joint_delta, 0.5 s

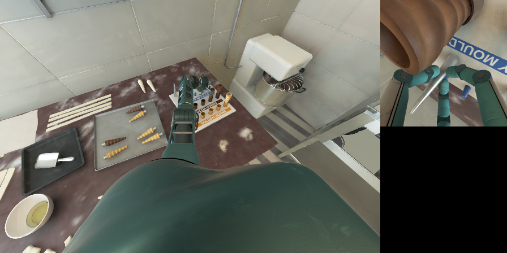R joints 29 54 35 -61 -56 -73, 643 -429 849, 41 -42 -81, 29 90 -32, 15, tips 0 -16 152, 12 7 150, -15 9 152. Torso joints 594. Base. Camera 89 -32 1472, 44 -24 -86, -48 -88 0

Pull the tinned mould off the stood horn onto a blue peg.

R500497503501500499501t500499500i500500500m499500500 B500500500
